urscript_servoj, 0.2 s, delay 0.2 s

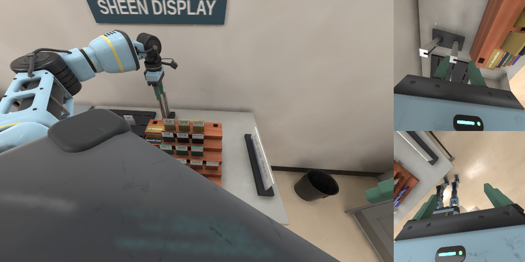R joints 115 56 -79 126 -68 103 -107, 317 -235 344, 0 0 -100, 1 -100 0, 110. L joints 111 69 -100 82 -86 93 -45, 459 507 238, -1 0 -100, -86 -51 1, 44. Torso joints 513. Base. Head 33 47. Camera 84 44 588, 57 37 -73, 55 -83 0
servoj([2.0044, 0.9824, -1.3865, 2.2074, -1.1823, 1.8028, -1.8637]) # right
rq_move(0) # right
servoj([1.9309, 1.1956, -1.7368, 1.4390, -1.4945, 1.6196, -0.7917]) # left
rq_move(153) # left
set_torso([0.513])
set_base([0.000, 0.000, 0.0000])
set_head([0.5844, 0.8235])

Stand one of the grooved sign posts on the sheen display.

servoj([2.0020, 0.9819, -1.3882, 2.2066, -1.1839, 1.8015, -1.8648]) # right
servoj([1.8858, 1.1910, -1.7419, 1.3872, -1.5118, 1.5724, -0.8406]) # left
set_torso([0.514])
